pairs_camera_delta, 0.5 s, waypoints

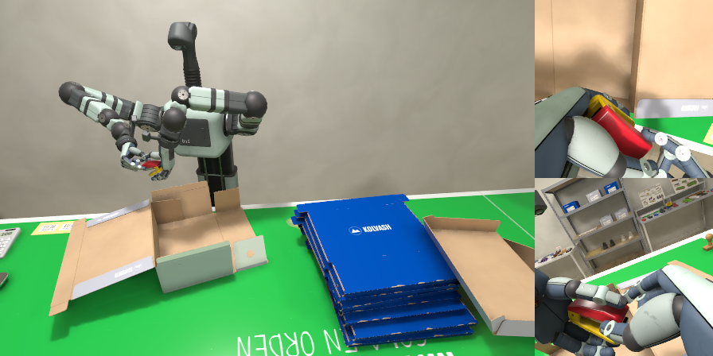R -394 -42 1013, 89 45 -11, -36 54 -76, 11, tips 13 23 104, 13 57 105, 5 38 53, -9 36 47. L -385 -30 1015, -86 31 41, -45 -84 -30, 56, tips 13 -5 105, 18 -74 105, 3 -74 105, -10 -74 102. Base. Camera 766, -1 -85 -53

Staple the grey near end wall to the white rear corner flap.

R: position x=-1 y=+1 z=+0 rotation rx=+0.0 ry=+0.0 rz=-0.1 grip=-11 thumb thumb_x=+0 thumb_y=+23 thumb_z=-9 index index_x=+4 index_y=-25 index_z=-10 middle middle_x=+0 middle_y=+0 middle_z=+0 ring ring_x=+0 ring_y=+0 ring_z=+0 | L: position x=-5 y=-2 z=-3 rotation rx=+10.8 ry=+6.4 rz=+2.3 grip=-1 thumb thumb_x=+0 thumb_y=+0 thumb_z=+0 index index_x=+0 index_y=+0 index_z=+0 middle middle_x=+0 middle_y=+0 middle_z=+0 ring ring_x=-1 ring_y=-1 ring_z=+0 | base forward=+0 left=+0 turn_left=+0.0
